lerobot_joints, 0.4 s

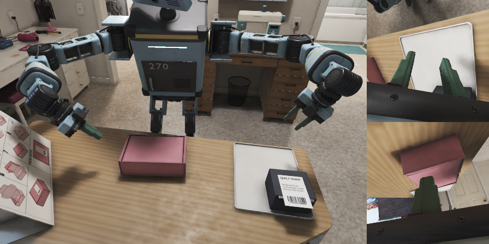R joints 111 50 -92 82 131 -68 114, 559 -209 135, -4 69 -72, -100 1 7, 0. L joints 126 63 -103 66 118 -105 151, 486 479 171, -25 -36 -90, 50 75 -44, 40. Torso joints 433. Base. Camera 1183 122 669, -80 -4 -59, -5 100 1
{"right_j1.pos": 111.4, "right_j2.pos": 50.2, "right_j3.pos": -92.2, "right_j4.pos": 81.9, "right_j5.pos": 130.6, "right_j6.pos": -67.8, "right_j7.pos": 113.8, "right_grip.pos": 0, "left_j1.pos": 126.3, "left_j2.pos": 63.1, "left_j3.pos": -102.9, "left_j4.pos": 65.6, "left_j5.pos": 118.4, "left_j6.pos": -104.6, "left_j7.pos": 151.2, "left_grip.pos": 37, "t1.pos": 433.5, "forward.pos": 0.0, "left.pos": 0.0, "turn_left.pos": 0.0}

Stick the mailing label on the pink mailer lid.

{"right_j1.pos": 111.5, "right_j2.pos": 50.3, "right_j3.pos": -92.2, "right_j4.pos": 82.1, "right_j5.pos": 130.5, "right_j6.pos": -67.8, "right_j7.pos": 113.9, "right_grip.pos": 0, "left_j1.pos": 126.3, "left_j2.pos": 63.2, "left_j3.pos": -102.8, "left_j4.pos": 65.7, "left_j5.pos": 118.4, "left_j6.pos": -104.5, "left_j7.pos": 151.2, "left_grip.pos": 37, "t1.pos": 433.5, "forward.pos": -12.0, "left.pos": 31.8, "turn_left.pos": -3.1}
